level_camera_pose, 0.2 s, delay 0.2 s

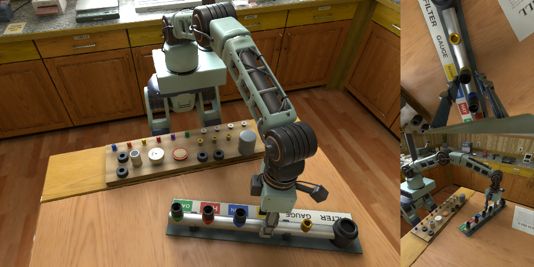R 148 627 319, 0 100 1, -11 1 -99, 46. Base. Camera 694, -1 71 70, 100 2 0
R537657330500600501489501401046 B500500500

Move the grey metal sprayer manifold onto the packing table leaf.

R537665330500600500489501401046
